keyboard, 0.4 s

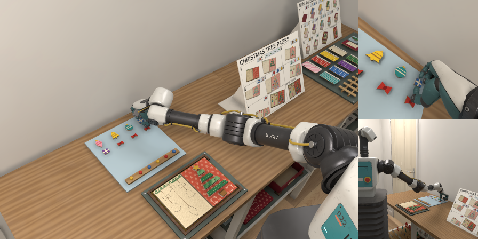R -70 1002 969, 0 100 0, -67 0 74, 16, tips 17 25 107, 17 68 108, 6 44 74, -10 40 66, -21 39 60. Base. Camera 1008, 6 71 70, 100 -9 0

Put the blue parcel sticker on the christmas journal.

> x8 thumb 0 5 0 index 1 -7 0
